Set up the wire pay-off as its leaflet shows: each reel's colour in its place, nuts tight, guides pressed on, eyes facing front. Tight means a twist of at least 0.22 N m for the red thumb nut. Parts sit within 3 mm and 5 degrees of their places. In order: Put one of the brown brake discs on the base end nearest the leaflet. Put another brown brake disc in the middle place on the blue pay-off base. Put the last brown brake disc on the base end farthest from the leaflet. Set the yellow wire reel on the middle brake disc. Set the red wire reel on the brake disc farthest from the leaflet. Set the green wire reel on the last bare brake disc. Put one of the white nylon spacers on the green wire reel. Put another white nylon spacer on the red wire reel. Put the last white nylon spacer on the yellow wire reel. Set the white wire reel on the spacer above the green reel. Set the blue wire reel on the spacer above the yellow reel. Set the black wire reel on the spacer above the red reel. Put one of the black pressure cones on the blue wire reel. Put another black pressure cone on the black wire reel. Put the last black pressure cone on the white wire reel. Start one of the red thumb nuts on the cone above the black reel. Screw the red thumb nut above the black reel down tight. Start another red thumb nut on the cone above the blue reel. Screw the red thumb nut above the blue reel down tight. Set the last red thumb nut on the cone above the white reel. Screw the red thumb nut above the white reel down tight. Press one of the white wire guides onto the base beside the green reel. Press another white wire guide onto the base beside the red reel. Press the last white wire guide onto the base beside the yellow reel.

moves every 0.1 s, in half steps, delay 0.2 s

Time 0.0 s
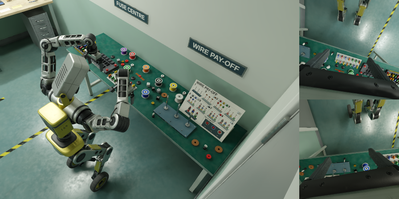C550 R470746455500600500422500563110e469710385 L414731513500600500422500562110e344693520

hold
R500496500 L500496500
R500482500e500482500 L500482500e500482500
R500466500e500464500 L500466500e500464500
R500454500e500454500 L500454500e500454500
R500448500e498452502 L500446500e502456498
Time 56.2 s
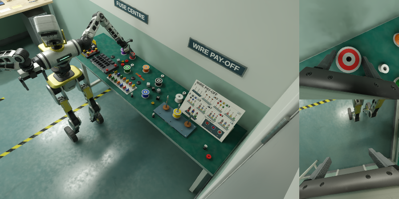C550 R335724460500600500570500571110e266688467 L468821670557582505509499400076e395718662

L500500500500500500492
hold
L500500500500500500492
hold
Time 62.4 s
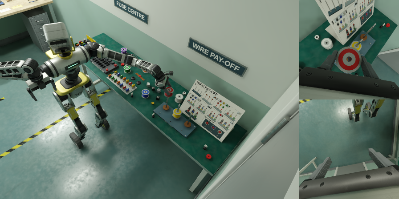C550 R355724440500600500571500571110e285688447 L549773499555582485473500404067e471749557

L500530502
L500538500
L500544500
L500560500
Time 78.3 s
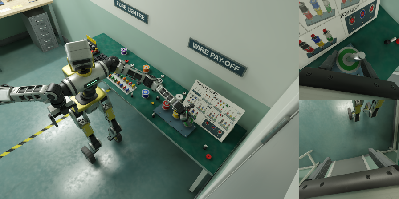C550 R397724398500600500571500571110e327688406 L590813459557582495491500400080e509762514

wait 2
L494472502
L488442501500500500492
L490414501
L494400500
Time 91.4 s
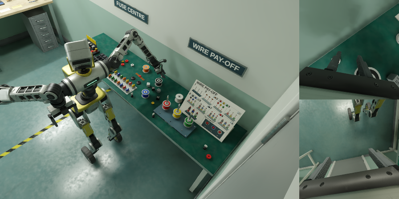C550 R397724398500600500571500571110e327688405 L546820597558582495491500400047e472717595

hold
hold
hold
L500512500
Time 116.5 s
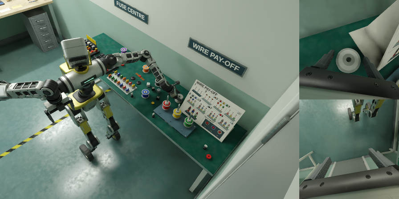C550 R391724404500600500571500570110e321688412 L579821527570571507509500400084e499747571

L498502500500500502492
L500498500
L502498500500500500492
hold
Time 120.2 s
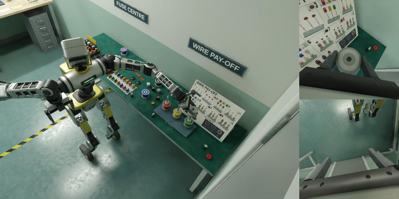C550 R391724404500600500571500570110e321688412 L590782459568571482474500403067e508743525

L500570500
L500548500500502500513
L498522500
L498508500500500500500
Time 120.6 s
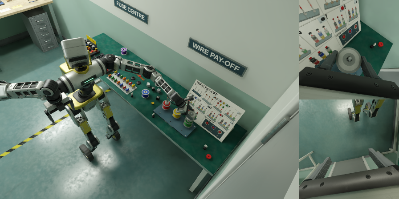C550 R391724404500600500571500570110e321688412 L590795459568571482474500403069e507749524

hold
hold
L492472503
L479446511498498500504
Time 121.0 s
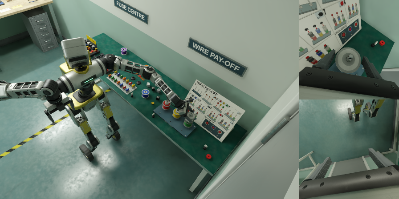C550 R391724404500600500571500570110e321688412 L590796459568571482474500403080e507750524

L456432527498490500500e510466557
L437434544500482502500
L429434554502478502500
L426438556502476500500
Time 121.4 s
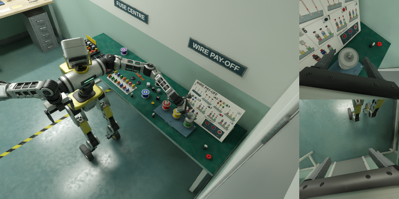C550 R391724404500600500571500570110e321688412 L584785463569570484478499402084e509744535

L422446559500476500500
L418458565500474502500
L415476571500472502500
L415496573500472500500
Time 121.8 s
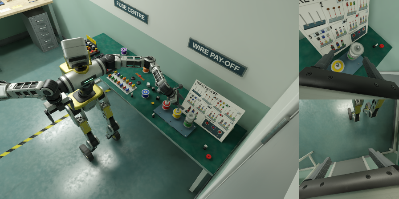C550 R391724404500600500571500570110e321688412 L567773475571570496495499400084e508740548

L421524573502472500500
L427544572502474502500
L434564568502476502500
L442578565500478502500
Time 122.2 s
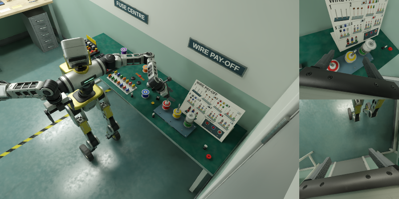C550 R391724404500600500571500570110e321688412 L548775492570570512517499401084e506741558

L448586561500480502500e486510531
L450586557502480502500
L450584555500482500500
L451582553500482500500
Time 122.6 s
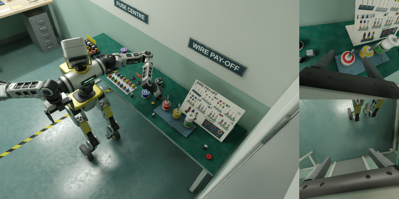C550 R391724404500600500571500570110e321688412 L537792506567571522532500405084e503744565

L461566544500486502500
L472548532502490502500
L485524517
L494508506500498500500
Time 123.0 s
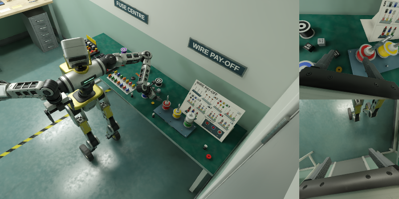C550 R391724404500600500571500570110e321688412 L529806515564571529541500409084e501747568

L500500500
hold
hold
hold
B495500500
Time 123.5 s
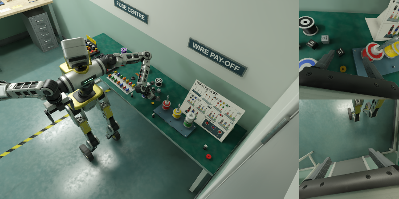C550 R391724404500600500571500570110e321688412 L528808516564571530542500409084e501748568

B484500500
B468500500
B454500501
B447500501
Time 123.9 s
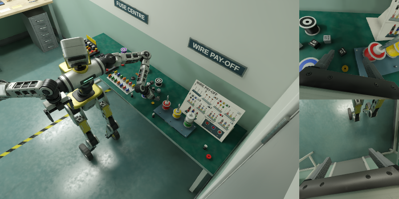C550 R386724408499600500571500570110e317688416 L523808520564571530542500409084e496748573

B447500501
B454500501
B467500501
B484500500
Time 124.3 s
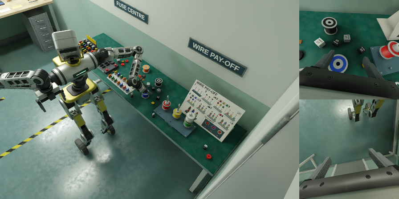C550 R370724425500600499571500571110e301688431 L507807537564571530543500410084e480748589

hold
hold
hold
hold
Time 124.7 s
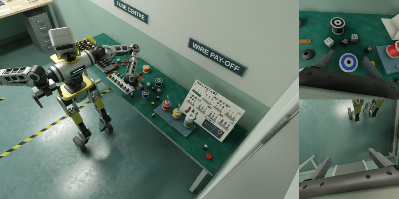C550 R368724427500600500571500571110e298688434 L505808539564571530543500410084e477748592

hold
hold
L502512498
L502522496
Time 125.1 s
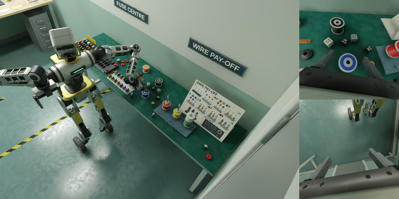C550 R368724427500600500571500571110e299688434 L505808539564571530543500410084e477748591

L502526494
L502522494
L502512498
hold
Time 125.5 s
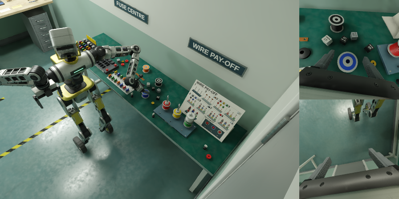C550 R368724427500600500571500571110e298688434 L505812538564571530543500410084e478750590

L500500500
hold
hold
hold
L502500498
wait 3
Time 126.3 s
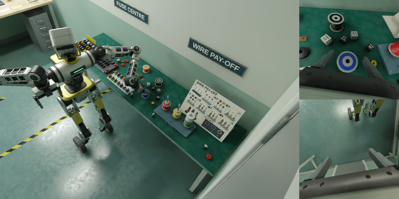C550 R368724427500600500571500571110e298688434 L506813538564571530543500410084e478750589

L500518500
L498534500502502500500
L498540500
L500534500500500500500
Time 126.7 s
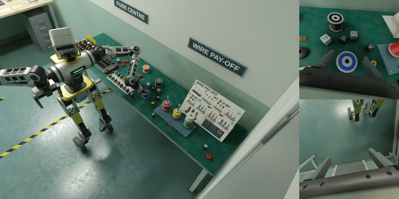C550 R368724427500600500571500571110e298688434 L506815538564571530543500410084e478751588

L500520500
hold
hold
L500500500500500500492
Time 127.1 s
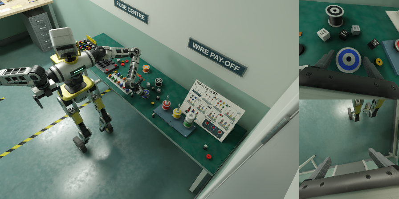C550 R368724427500600500571500571110e298688434 L505821538564571530542500409084e478753587

hold
L500500500500500500492
hold
L500500500500500500492
